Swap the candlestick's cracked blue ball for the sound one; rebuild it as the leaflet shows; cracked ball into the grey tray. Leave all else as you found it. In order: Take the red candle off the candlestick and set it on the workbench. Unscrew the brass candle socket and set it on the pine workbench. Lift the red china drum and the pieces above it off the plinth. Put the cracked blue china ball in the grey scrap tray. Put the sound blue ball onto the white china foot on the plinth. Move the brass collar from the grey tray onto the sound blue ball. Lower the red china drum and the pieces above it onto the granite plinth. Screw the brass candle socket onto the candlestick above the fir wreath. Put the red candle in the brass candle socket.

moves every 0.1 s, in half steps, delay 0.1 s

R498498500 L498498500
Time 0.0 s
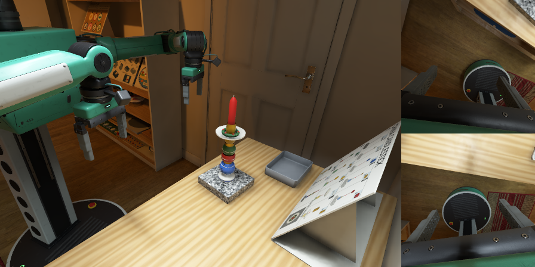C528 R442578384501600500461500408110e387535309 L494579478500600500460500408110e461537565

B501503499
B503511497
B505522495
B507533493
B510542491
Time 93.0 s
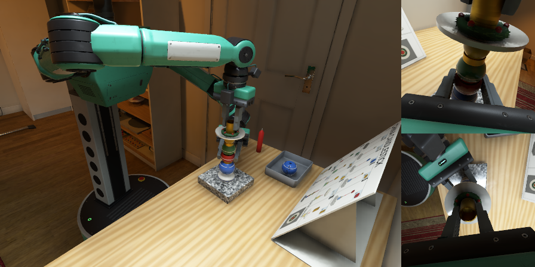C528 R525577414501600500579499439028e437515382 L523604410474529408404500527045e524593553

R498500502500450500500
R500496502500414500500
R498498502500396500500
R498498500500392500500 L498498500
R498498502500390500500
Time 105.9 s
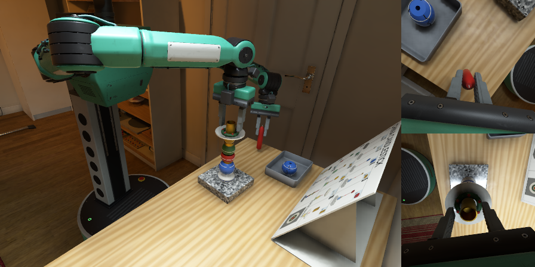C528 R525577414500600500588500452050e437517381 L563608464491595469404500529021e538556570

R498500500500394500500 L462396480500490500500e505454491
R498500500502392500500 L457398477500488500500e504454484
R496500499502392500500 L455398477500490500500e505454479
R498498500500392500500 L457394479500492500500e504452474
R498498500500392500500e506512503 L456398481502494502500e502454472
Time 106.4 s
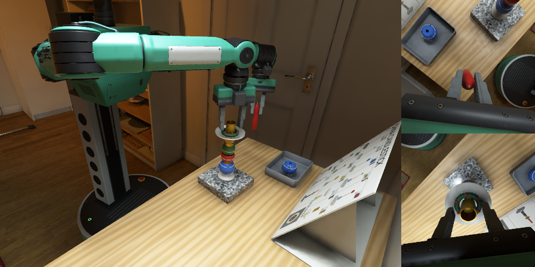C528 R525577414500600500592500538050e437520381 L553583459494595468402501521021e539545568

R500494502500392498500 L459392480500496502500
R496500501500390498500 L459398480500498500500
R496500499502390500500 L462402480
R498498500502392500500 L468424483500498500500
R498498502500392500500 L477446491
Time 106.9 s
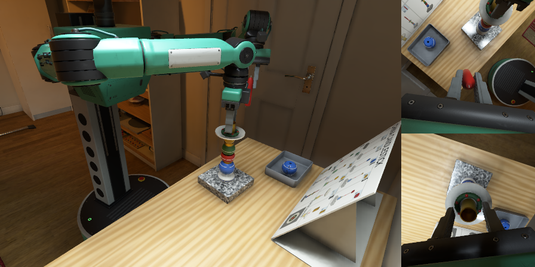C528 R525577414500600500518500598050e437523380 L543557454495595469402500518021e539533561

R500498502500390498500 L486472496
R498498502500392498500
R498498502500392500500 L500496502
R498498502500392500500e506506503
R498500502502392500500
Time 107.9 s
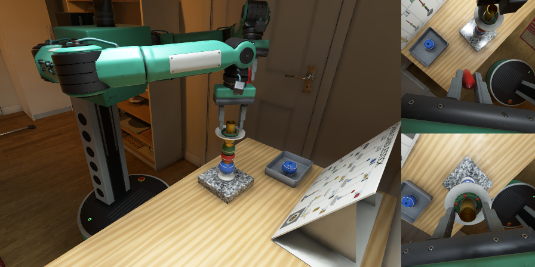C528 R525577414500600500403500475050e438528379 L541552453495595468401500517021e539529559

R498498502502390500500
R498498502500392500500e502504502
R498498502500392498500
R498498502500398500474
R498500500500432500500
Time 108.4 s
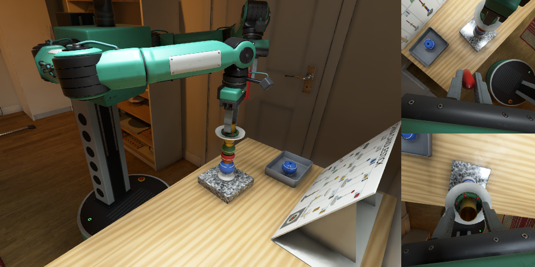C528 R525577414500600500470500405050e438529379 L541552453495595468401500517021e539529559

R498498500500478500500 L498498500
R498498502500536500500
R498498502500584500500
R498498502500608500495
R498498502500610500500e505490505
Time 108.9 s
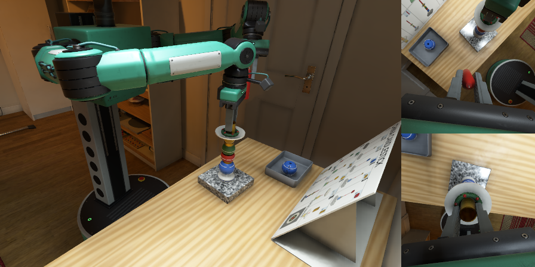C528 R525577414500600500451500413028e438530379 L541552453495595468401500517021e539529559

R498498500498608500500
R498498500498610500500
R498498500498610500500
R498498500498610502500
R496498499498612502500
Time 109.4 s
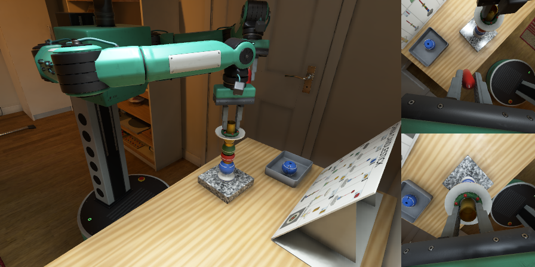C528 R525577414500600500400500495028e438528379 L541552453495595468401500517021e539529559

R496498499498612502500
R496498499498610502500e505488507
R496498499500608502500
R496498499500610500500
R496498499498612502500
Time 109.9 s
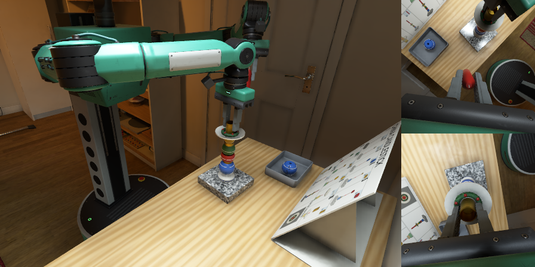C528 R525577414500600500443500582028e437525380 L541552453495595468401500517021e539529559

R496496501498612502500
R496496501500610500500
R496496501500608500500
R496496501498610500500e505486507
R496496501498610502500
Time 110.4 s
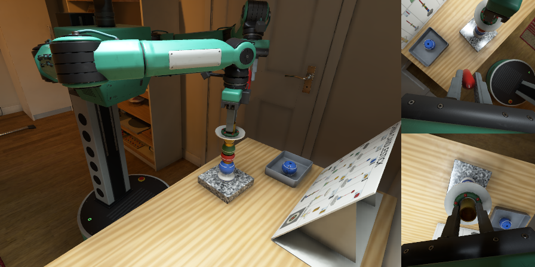C528 R525577414500600500540500591028e437524380 L541552453495595468401500517021e539529559

R496496501498610502500
R496496501498610502500
R496496501498610502500
R496496501498610502500
R496496501500610502500
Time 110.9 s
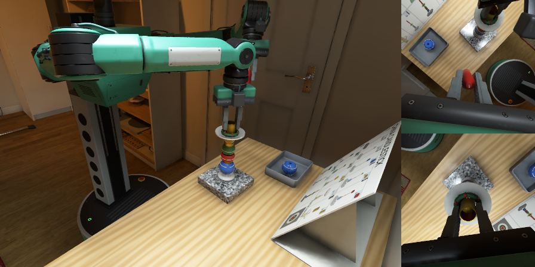C528 R525577414500600500599500513028e437520381 L541552453495595468401500517021e539529559

R496496501500610502500e505484509
R496496501500602502500
R498496502500566502500
R498496502500526502500
hold
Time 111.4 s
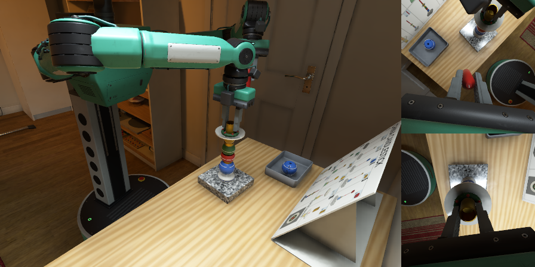C528 R525577414500600500579500438028e437516382 L541552453495595468401500517021e539529559

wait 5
R498494502
hold
hold
R498494502500496500522
R498494502500484500500
R496496501500450500500
R496500501500414502500
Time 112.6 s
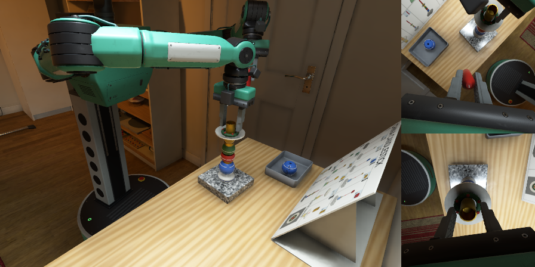C528 R525577414500600500581500442050e437516382 L541552453495595468401500517021e539529559

R498500500500396502500
R498500500500390500500
R498500502502390500500
R496498499502392500500
R498498502500392498500
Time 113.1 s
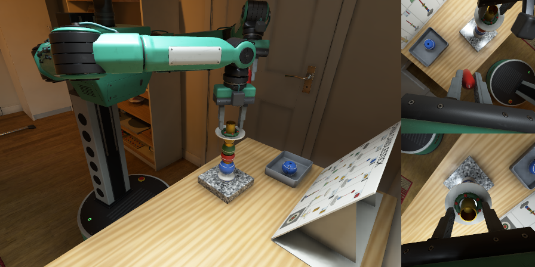C528 R525577414499600500596501529050e437520381 L541552453495595468401500517021e539529559

R498500502500392498500e504510501
R498498502500390500500
R498496500500392500500
R498498502500392500500
R498498502502392500500
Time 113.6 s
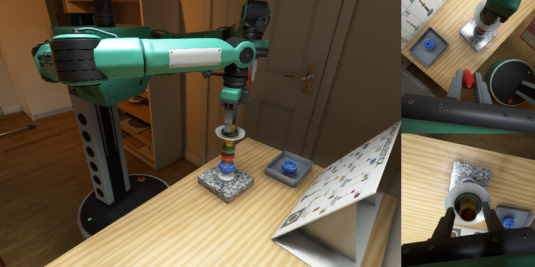C528 R525577414500600500527500596050e437523380 L541552453495595468401500517021e539529559

R498500502502392500500
R498500500500392498500
R498498500500390498500e502506500
R498498502500392500500
R498498502500392500500
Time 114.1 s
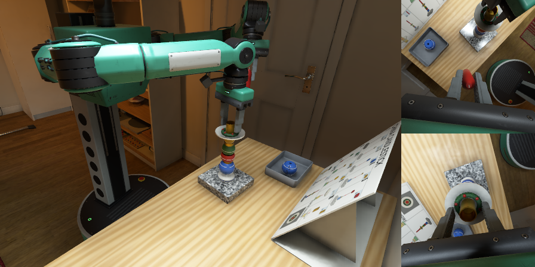C528 R525577414500600500433500574050e437526380 L541552453495595468401500517021e539529559

R498498502502392500500
R498498500502392500500
R498498500500392500500
R498498502500390500500
R497498504500390500500
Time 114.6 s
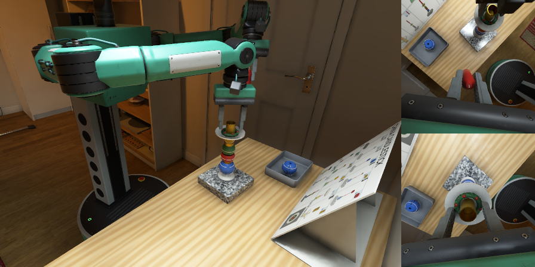C528 R525577414500600500401500484050e438528379 L541552453495595468401500517021e539529559

R498498502500392500500
R498498500500392500500e502502502
R498498500502390500500
R498498502502396500474
R498500502500432500500
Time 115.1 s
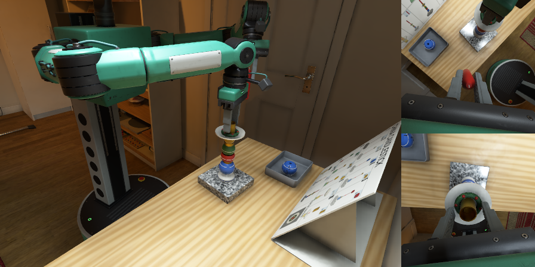C528 R525577414500600500461500408050e438529379 L541552453495595468401500517021e539529559

R498498502500478500500
R498498502500536500500
R498500502500582500500
R498500502498604500495
R498500502498606500500
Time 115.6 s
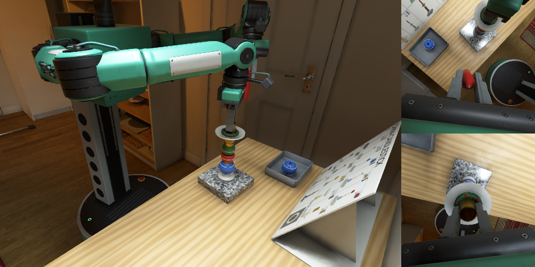C528 R525577414500600500461500408028e438530379 L541552453495595468401500517021e539529559

R498502502498606500500e505492505
R498502500498608500500
R498502500498608500500
R496502499500606500500
R496502499500608502500
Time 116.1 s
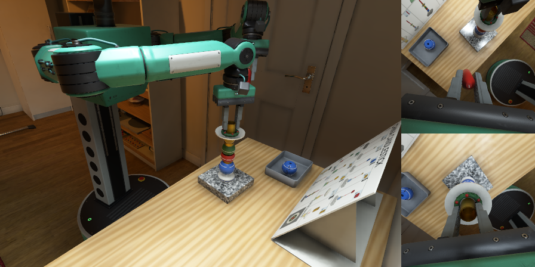C528 R525577414500600500402500482028e438528379 L541552453495595468401500517021e539529559

R496502499500608502500
R496502501498606502500
R496502501498606502500e507490507
R496502501500608502500
R496502501500608500500
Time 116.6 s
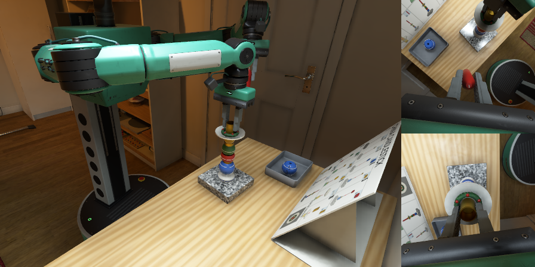C528 R525577414500600500430500572028e438526380 L541552453495595468401500517021e539529559

R496502501500608500500
R496502501500606502500
R496502501500608502500
R496502501500606502500
R496502501498608502500e503488507
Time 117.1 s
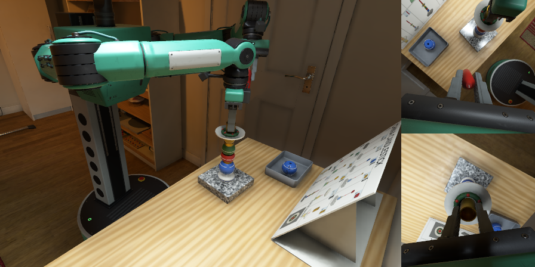C528 R525577414500600500522500597028e437524380 L541552453495595468401500517021e539529559

R496502501498606502500
R496502501500606502500
R496502501500606502500
R496502501500608502500
R496502501500610502500
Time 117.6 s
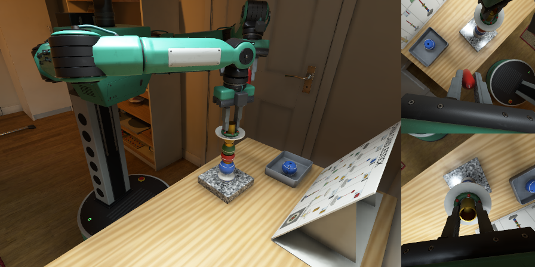C528 R525577414500600500593499536028e437521380 L541552453495595468401500517021e539529559

R496502501500608502500
R496502501498610502500e507486509
R496500499498610502500
R496500499500602502500
R496500499500566500500
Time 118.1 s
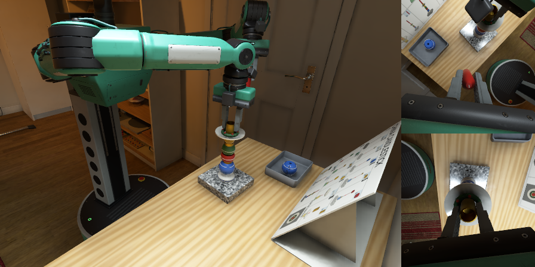C528 R525578414500600500581499442029e437517381 L541552453495595468401500517021e539529559

hold
hold
R498498502
hold
hold
R498500502
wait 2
R498500502502500500515
hold
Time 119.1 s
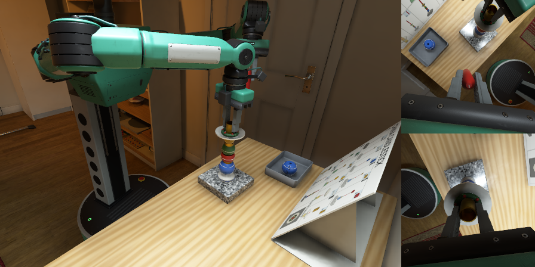C528 R525578414500600500561500421033e437517381 L541552453495595468401500517021e539529559

hold
hold
R498486500
R498466500
R495448495 L493496491500498500500
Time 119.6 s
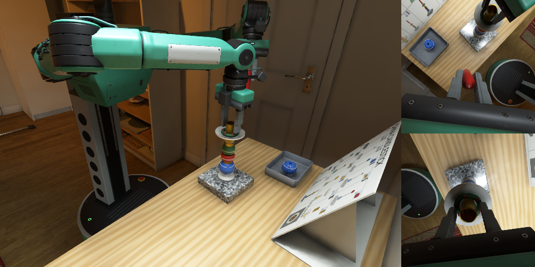C528 R525577414500600501561500421044e437517381 L541552453495595468401500517021e539529559

R488438486500498500500 L484492473500492500500e496486471
R475442464502496498516 L474488446500486500500
R459458437503494496500 L461484419500480500500
R446478417503496496500 L454482402500476498500
R439494408 L450478398500472498500e472472401
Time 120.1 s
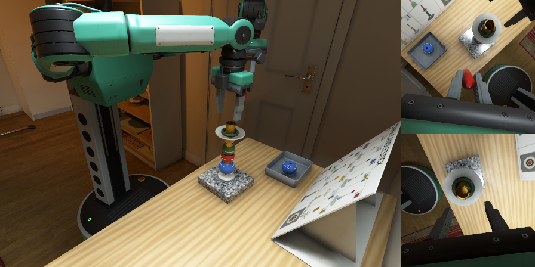C528 R520564407501600501563500423060e430512378 L537550443497595468400499507021e537526549

R435504405500502502500 L452486398500472500500e466474402
R433508407497504504500 L458500401498474500500e462482401
R435508407 L468514416498478500500
R437508410498504502500 L480524442498484500500
R445506423 L490520470498490500500
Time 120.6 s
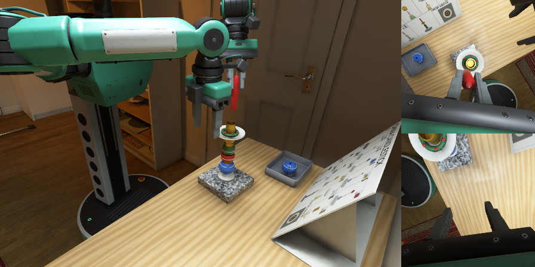C528 R504565381501600501563500422060e410514367 L525549416505595469401500484021e528520524

R460502445498502502500e467502489 L495510491
R476500468
R489496490
hold
R500498502
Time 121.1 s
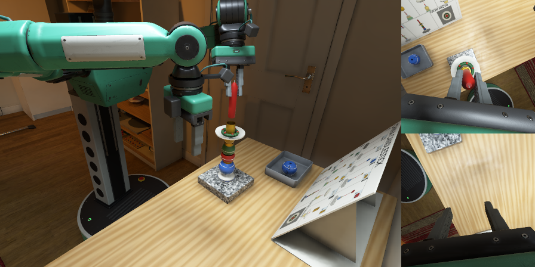C528 R495566367500600500561500421060e400515363 L524552411507595468402500479021e527521520

hold
hold
hold
R501496506 L501498506
hold
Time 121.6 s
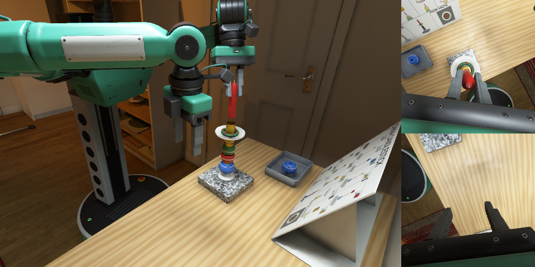C528 R495566367500600500561500421060e401515363 L524552411507595468402500479021e527521520

hold
hold
hold
L497510506
L495526505
L497536506
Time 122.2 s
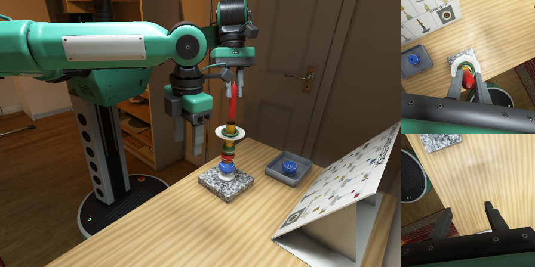C528 R495566367500600500561500421060e401515364 L524554412507595468402500479021e527522520

L497536504
L497534504
L497526504
L497512504
hold
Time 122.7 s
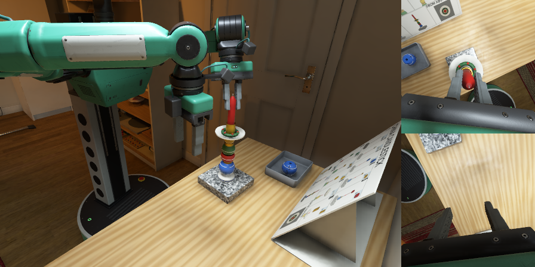C528 R495566367500600500561500421060e401515364 L524563412507595468402500479021e529527521

hold
L497500504502500500530
hold
hold
hold
L499488506e498490500
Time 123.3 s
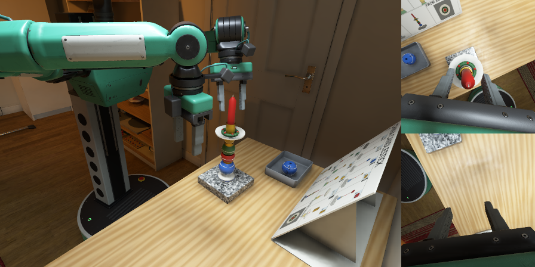C528 R495566367500600500561500421060e401515364 L524563412507595469402500479051e528527521

L498472512
L495448519
L494428527
L499426534500502500500
L506436543500506500500
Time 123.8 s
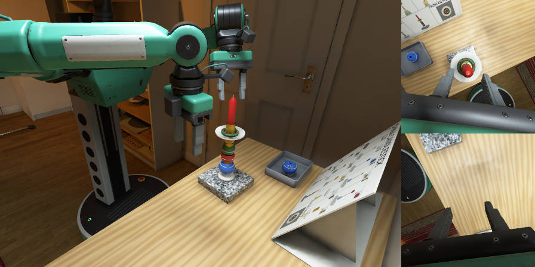C528 R495566367500600500561500421060e401515364 L523554415507595469402500479051e528522523

L518456555500512500520
L532474571500518500500e523500564
L542482583500524500500e525506575
L545484592500528502500e525512578
L545486592500528502500
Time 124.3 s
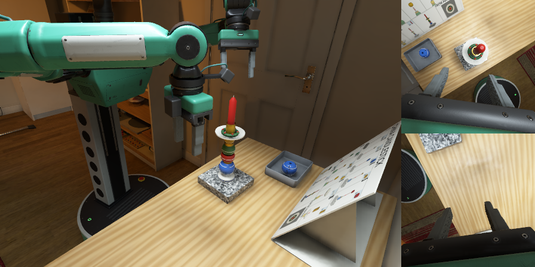C528 R495566367500600500561500421060e401515364 L529543431503595468400501493071e533519537

L545486590500528500500
L537488576500524500500
L528490559500518500500
L515494537502510500500
L506496515
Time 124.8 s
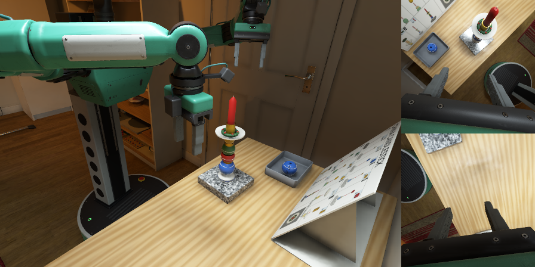C528 R495566368500600500561500421060e401515363 L540540451495594468401500516071e537523556

hold
hold
hold
hold
hold
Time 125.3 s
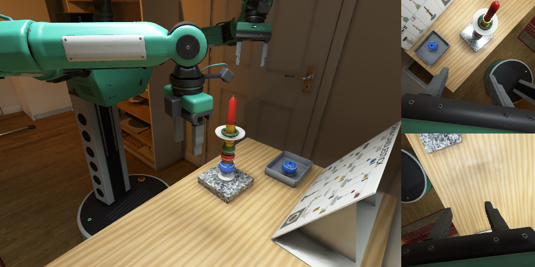C528 R495566367500600500561500421060e401515364 L541540453494595469401500517071e538523557

hold
hold
hold
hold
hold
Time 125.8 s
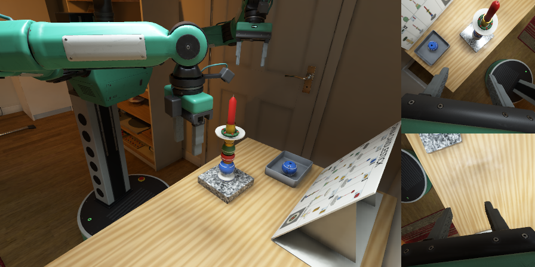C528 R495566368500600500561500421060e401515364 L541540453494595469401500517071e538523557

done
